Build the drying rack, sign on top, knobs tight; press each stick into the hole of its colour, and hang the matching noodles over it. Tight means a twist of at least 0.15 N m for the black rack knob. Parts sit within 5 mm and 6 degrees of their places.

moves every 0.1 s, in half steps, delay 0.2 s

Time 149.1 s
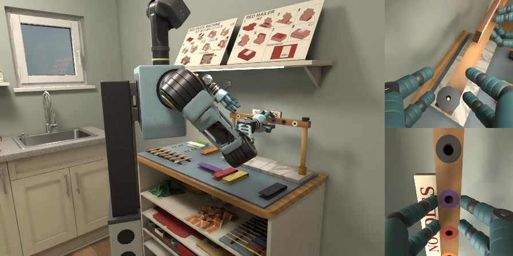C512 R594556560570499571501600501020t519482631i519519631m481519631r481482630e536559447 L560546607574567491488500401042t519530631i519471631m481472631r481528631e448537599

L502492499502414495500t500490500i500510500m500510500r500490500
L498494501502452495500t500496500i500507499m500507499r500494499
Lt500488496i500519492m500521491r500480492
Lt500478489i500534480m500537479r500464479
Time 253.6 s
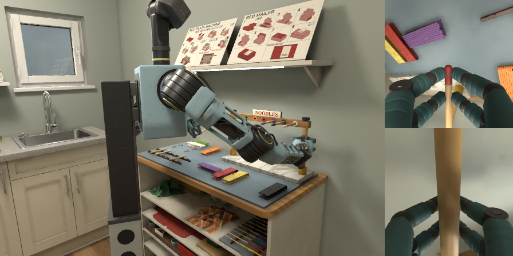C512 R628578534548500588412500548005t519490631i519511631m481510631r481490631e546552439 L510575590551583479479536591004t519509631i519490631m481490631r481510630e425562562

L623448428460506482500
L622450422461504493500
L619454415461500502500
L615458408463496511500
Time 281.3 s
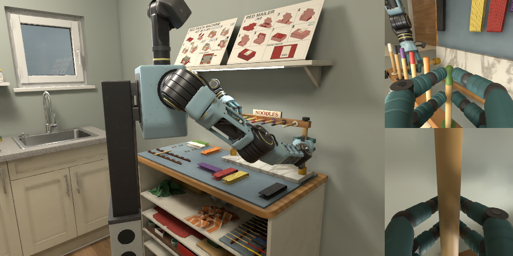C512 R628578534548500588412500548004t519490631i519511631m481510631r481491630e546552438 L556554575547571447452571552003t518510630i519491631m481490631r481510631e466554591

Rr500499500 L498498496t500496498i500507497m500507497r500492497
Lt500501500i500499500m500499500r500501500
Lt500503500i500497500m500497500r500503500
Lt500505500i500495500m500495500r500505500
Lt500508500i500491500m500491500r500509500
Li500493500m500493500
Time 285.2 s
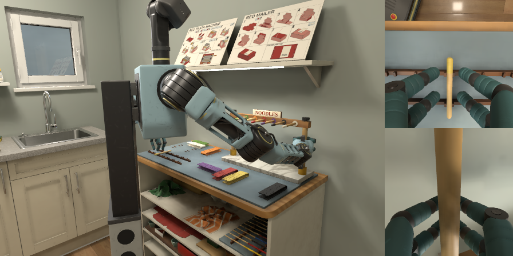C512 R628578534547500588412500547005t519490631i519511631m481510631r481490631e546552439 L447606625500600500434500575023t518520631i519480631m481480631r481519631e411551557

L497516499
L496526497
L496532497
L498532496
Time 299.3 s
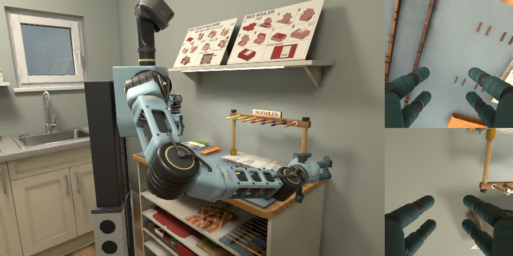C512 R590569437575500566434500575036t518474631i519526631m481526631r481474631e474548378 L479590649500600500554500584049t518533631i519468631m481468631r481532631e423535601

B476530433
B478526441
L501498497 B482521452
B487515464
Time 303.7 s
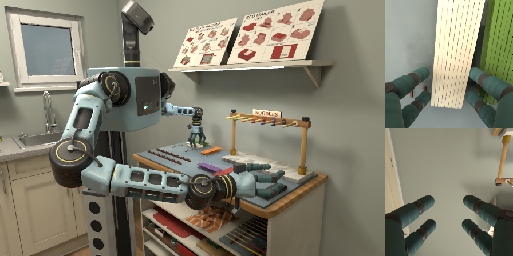C512 R554569416592500540460500592036t518474631i519526631m481526631r481474631e430548392 L505614670500600500576500565049t518533631i519468631m481468631r481532631e450544620

L471502532
L476504528
L481506520
L486506512
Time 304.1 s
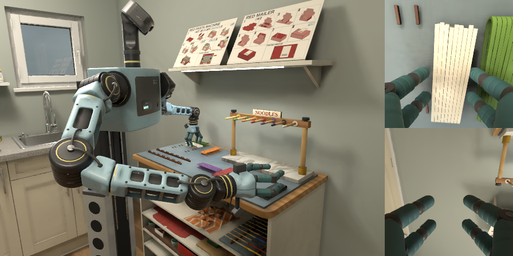C512 R554569416592500540460500592036t518474631i519526631m481526631r481474631e430548392 L500615676500600500576500565049t518533631i519468631m481468631r481532631e450542620

hold
hold
hold
hold
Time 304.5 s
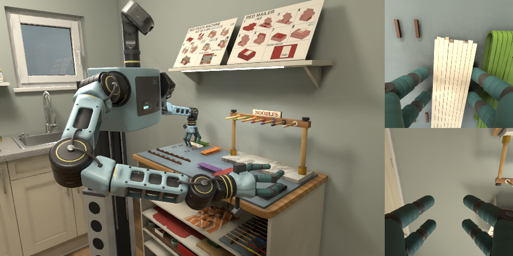C512 R554569416592500540460500592036t518474631i519526631m481526631r481474631e430548392 L498616677500600500576500565049t518533631i519468631m481468631r481532631e451542620

Lt500495500i500505500m500505500r500495500
hold
Lt500495500i500505500r500495500
Lt500495500i500505500m500505500r500495500
Lt500495500i500505500m500500501r500495500
Lt500500499i500505500m500499500r500495500
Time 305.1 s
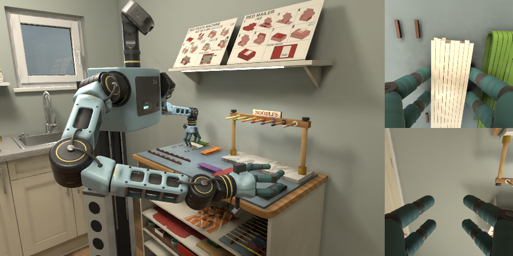C512 R554569416592500540460500592036t518474631i519526631m481526631r481474631e430548392 L498616677500600500576500565040t518528631i519472631m481471631r481528631e451542620

Lt500498499i500503499m500504499r500497499
Lt500495498i500508498m500511497r500493498
L499488498t500493499i500508498
L501472497500498500500m500509498r500493498
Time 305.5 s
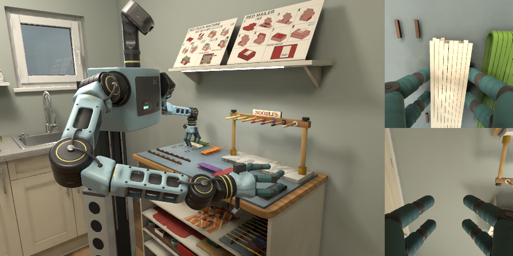C512 R554569416592500540460500592036t518474631i519526631m481526631r481474631e430548392 L498616677500600500576500565037t518527631i519474631m481472631r481525631e451542620

L507456483499496498500e484496499
L517448463496492500500e479500495
L533450430492486497500
L550456397487480497500
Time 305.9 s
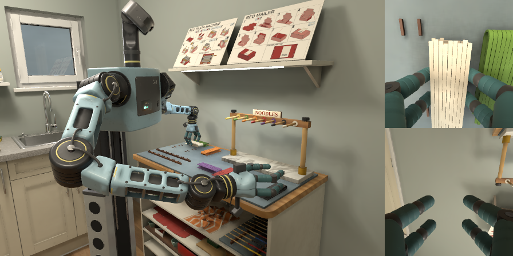C512 R554569416592500540460500592036t518474631i519526631m481526631r481474631e430548392 L499611676500600500575500566034t518525631i519475631m481474631r481524631e448542620

L562464372484476495500
L566470358482474491500
L568474353480476487500
L564478350480478486500
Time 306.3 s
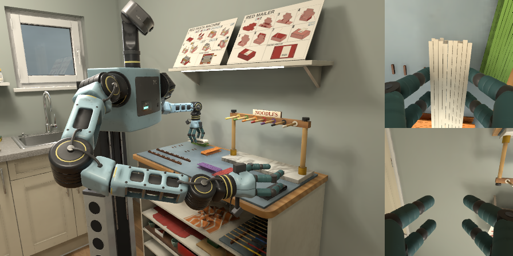C512 R554569416592500540460500592036t518474631i519526631m481526631r481474631e430548392 L508603658503600494566503575034t518525631i519475631m481474631r481524631e444545617

L563480348480480483500
L561482347480480481500
L560482346480482477500e495550453
L558484346480486474500
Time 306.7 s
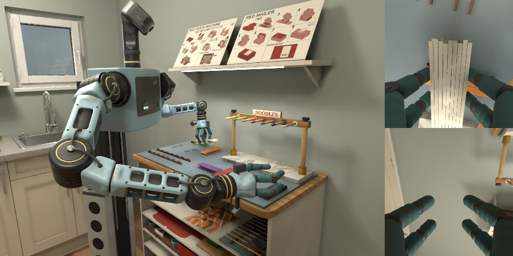C512 R554569416592500540460500592036t518474631i519526631m481526631r481474631e430548392 L520600632513598485556505583034t518525631i519475631m481474631r481524631e442551612

L558484346480488472500
L560484346479490470500
L560484346477492467500
L560484346478496464500
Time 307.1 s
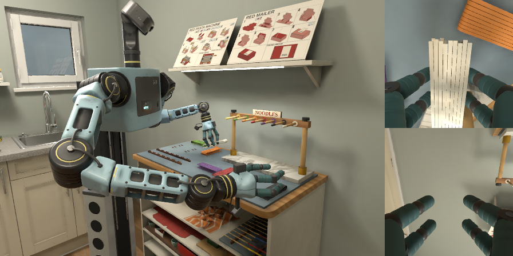C512 R554569416592500540460500592036t518474631i519526631m481526631r481474631e430548392 L531597606529593477549506587034t518525631i519475631m481474631r481524631e441560603

L561482347477500462500
L562480349476502461500
L565478352474504457500
L568476353473506455500
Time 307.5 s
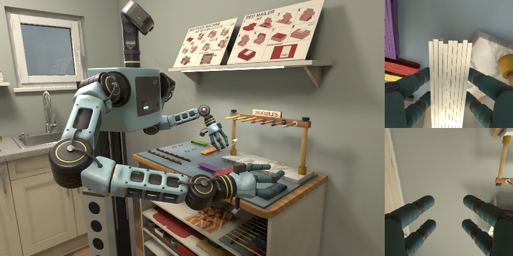C512 R554569416592500540460500592036t518474631i519526631m481526631r481474631e430548392 L543594579547582467548507587034t518525631i519475631m481474631r481524631e442567593

L569472355471510454500
L572468357471514454500
L577464362470516452500
L580460364467518452500
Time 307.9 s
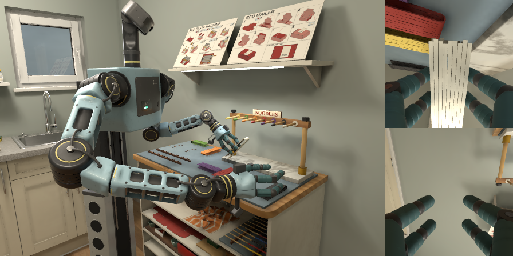C512 R554569416592500540460500592036t518474631i519526631m481526631r481474631e430548392 L555590553564561454554507584034t518525631i519475631m481474631r481524631e446573582

L583456370467520452500
L584452376467522452500
L584452390469522455500e592512466
L581454407471520459500e595506462
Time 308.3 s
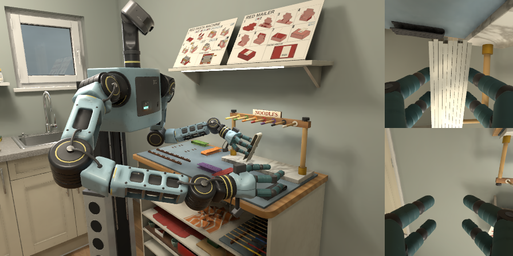C512 R554569415592500540460500592036t518474631i519526631m481526631r481474631e430548392 L570582530571532437565505576034t518525631i519475631m481474631r481524631e458577574

L572462433475516468500e586500462
L557472463482512478500e570498470
L539484488491506487500
L520492499
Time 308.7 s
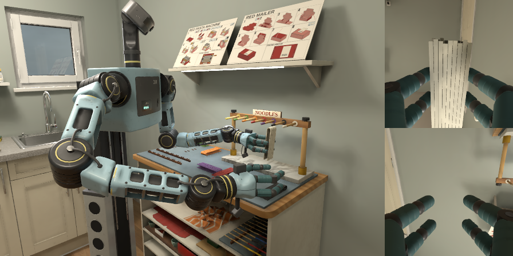C512 R554570415592500540460500592036t518474631i519526631m481526631r481474631e430548392 L584574514567504426574501567034t518525631i519475631m481474631r481524631e473578568

hold
hold
hold
hold
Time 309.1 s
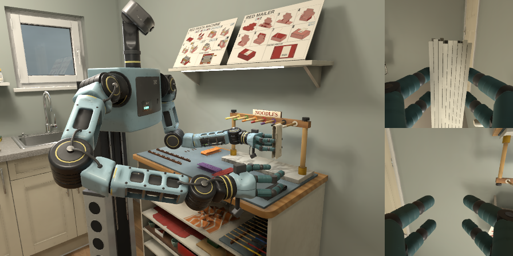C512 R554569416592500540460500592036t518474631i519526631m481526631r481474631e430548392 L588573513566500425575500566034t518525631i519475631m481474631r481524631e476578567

hold
hold
L497498504
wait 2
L499500503
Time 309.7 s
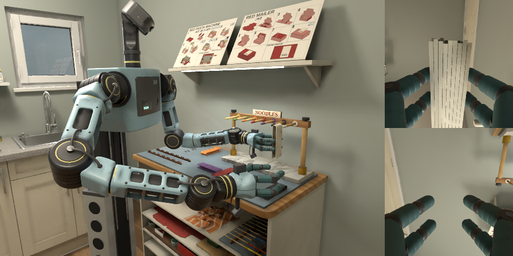C512 R554569415592500540460500592036t518474631i519526631m481526631r481474631e430548392 L588573513566500425575500566034t518525631i519475631m481474631r481524631e476578567

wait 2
L503500505
L509502509
L517504516
L523502520498502501500
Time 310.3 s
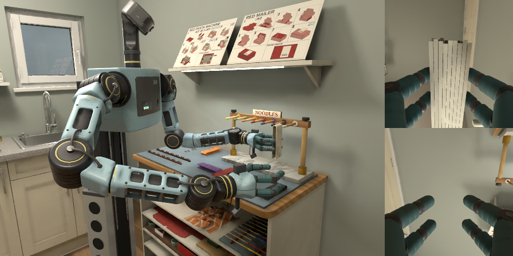C512 R554569415592500540460500592036t518474631i519526631m481526631r481474631e430548392 L589573514566500425575500566034t518525631i519475631m481474631r481524631e476578567

L529502528
L536500533
L542500540
L546500544
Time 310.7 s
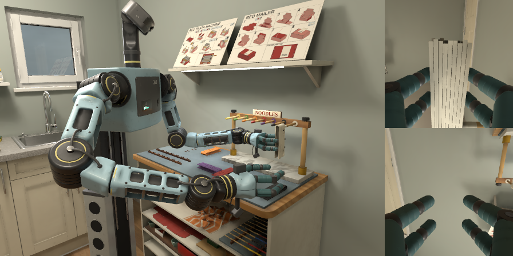C512 R554569415592500540460500592036t518474631i519526631m481526631r481474631e430548392 L594574518565499424576500565034t518525631i519475631m481474631r481524631e481576568

L546500544
L545502542
L535504534
L526506525
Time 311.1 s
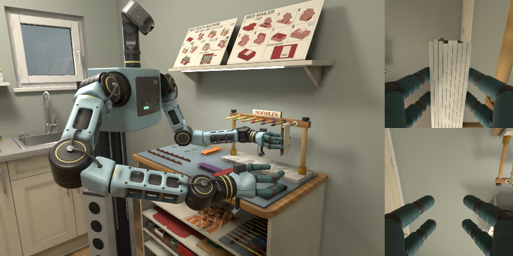C512 R554569416592500540460500592036t518474631i519526631m481526631r481474631e430548392 L602574525565499424576500565034t518525631i519475631m481474631r481524631e489574570

L512504516
hold
hold
Li500508498
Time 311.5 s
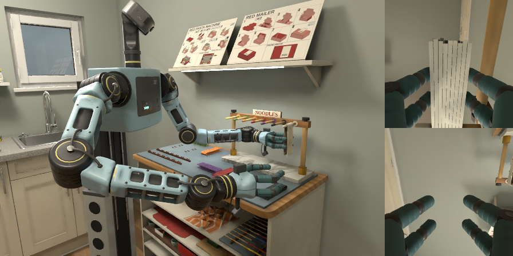C512 R554569416592500540460500592036t518474631i519526631m481526631r481474631e430548392 L606575528565499424576500565034t518525631i519475631m481474631r481524631e493572571

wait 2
Le503494519
L498498501e505488542
Le508482561
Le511478564
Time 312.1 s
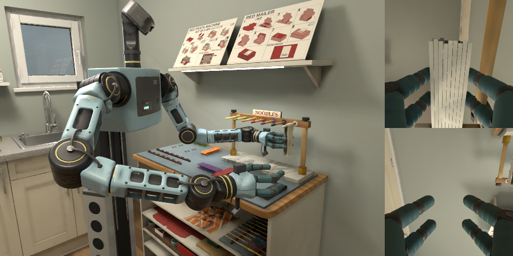C512 R554569415592500540460500592036t518474631i519526631m481526631r481474631e430548392 L606575528566499425575500566034t518525631i519475631m481474631r481524631e493572574

Le510482548
hold
hold
hold
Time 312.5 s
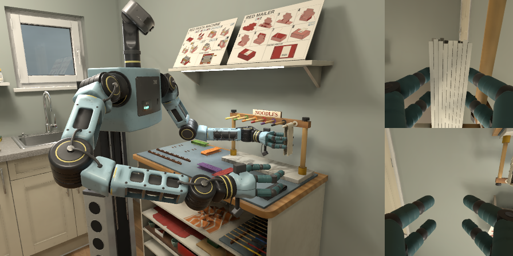C512 R554569416592500540460500592036t518474631i519526631m481526631r481474631e430548392 L606575528566499425575500566034t518525631i519475631m481474631r481524631e494569583

hold
hold
L498500501t500496499i500506498m500506499r500495499
Lt500499500i500502500m500502500r500498500
Lt500501500i500499500m500499500r500501500
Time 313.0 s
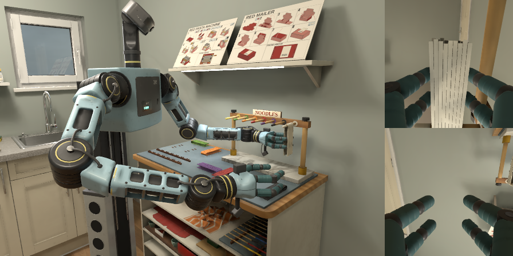C512 R554569416592500540460500592036t518474631i519526631m481526631r481474631e430548392 L606575528566499424576500566034t518525631i519475631m481474631r481524631e494569583

Lt500503500i500497500m500497500r500503500
Lt500505500i500495500m500495500r500505500
Lt500508500i500492500m500492500r500509500
Lt500506500i500494500m500495500r500507500
hold
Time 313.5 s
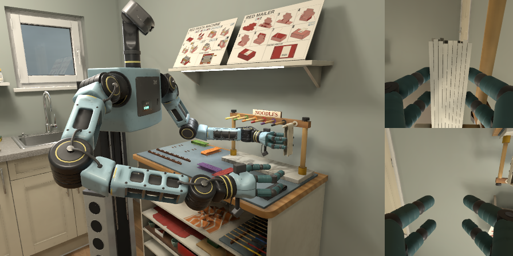C512 R554569416592500540460500592036t518474631i519526631m481526631r481474631e430548392 L606575528566499424576500566042t518529631i519471631m481470631r481528631e494569583

L496498502
L491498509
L482498518
L470500526500498500500
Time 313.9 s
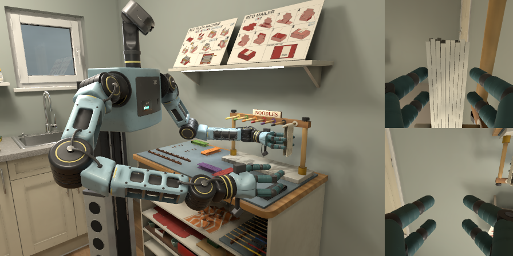C512 R554569416592500540460500592036t518474631i519526631m481526631r481474631e430548392 L606575528566499424576500566052t518534631i519466631m481466631r481534631e494569583

L460504528498494501500r500499500
L449518518491484509500t500496500i500506500m500506500r500494500
L440532505483472515500t500498500i500501500m500501500r500499500
L436544487475460526500t500496500i500505500m500505500r500495500
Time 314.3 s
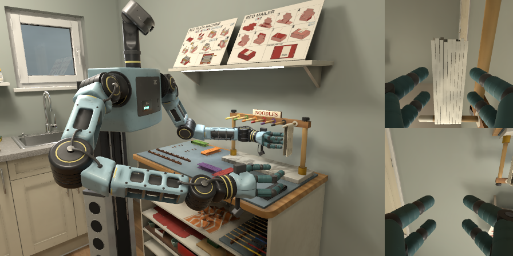C512 R554569416591500540460500591036t518474631i519526631m481526631r481474631e430548392 L601576532567500426574501567052t518534631i519466631m481466631r481533631e486570587

L437548475469454533500t500501500i500499500m500499500r500502500
L444544467468454538500t500501500
L451540464467456541500i500498500e501474555
L458538465467460545500
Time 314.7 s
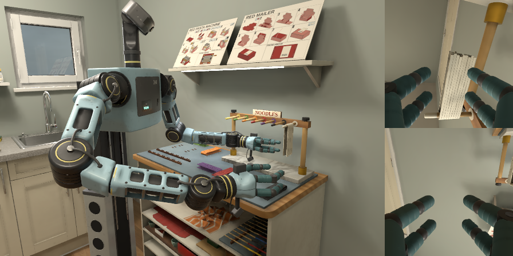C512 R554569416592500540460500592036t518474631i519526631m481526631r481474631e430548392 L590584530583502444554523581046t518531631i519469631m481469631r481531631e472573587

L463542465469462551500
L467544460473466558500
L470544452476468565500
L473540444481474570500
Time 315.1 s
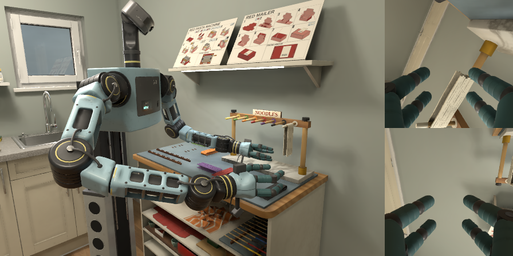C512 R554569416592500540460500592036t518474631i519526631m481526631r481474631e430548392 L584591524592517464523551583048t518533631i519468631m481468631r481533631e478569595

L476538438487480573500
L481536434492486575500
L486532431496490578500
L492526430503492579500
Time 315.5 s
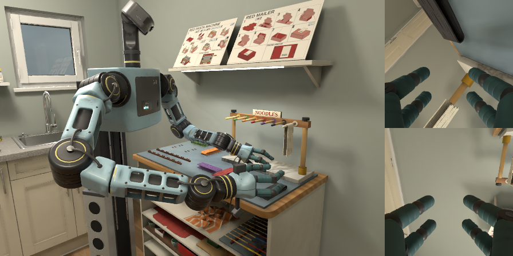C512 R554569415592500540460500592036t518474631i519526631m481526631r481474631e430548392 L579599514583550474486562577048t518533631i519468631m481468631r481533631e488569587

L495522431509496578500
L499518434517498574500
L499514440521496570500
L502508450524492566500
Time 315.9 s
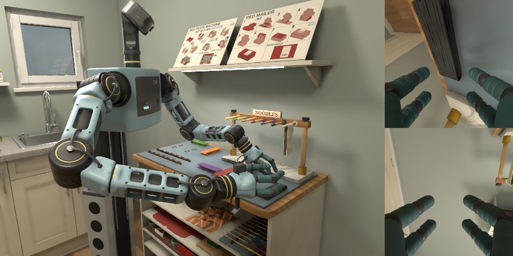C512 R554570415592500540460500592036t518474631i519526631m481526631r481474631e430548392 L578605502552583480457547577048t518533631i519468631m481468631r481533631e502567570

L502504459524488562500
L502502468520486555500
L499502476518486545500
L496502488511488528500
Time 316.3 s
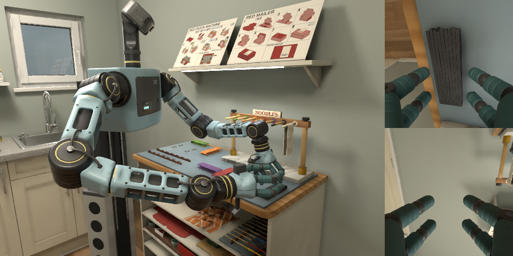C512 R554570415592500540460500592036t518474631i519526631m481526631r481474631e430548392 L578607493516598494440515579049t518533631i519468631m481468631r481533631e515555548

L496500497504494513500
hold
hold
hold
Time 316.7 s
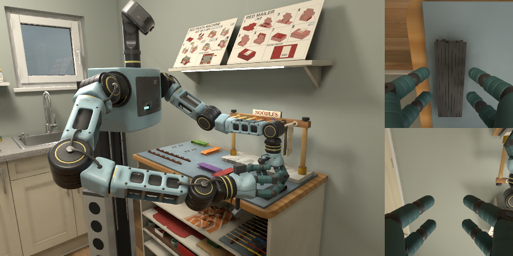C512 R554570415592500540460500592036t518474631i519526631m481526631r481474631e429548392 L578608490500600500434500575049t518533631i519468631m481468631r481533631e518547539

hold
L497500504
L497504504
L496512504
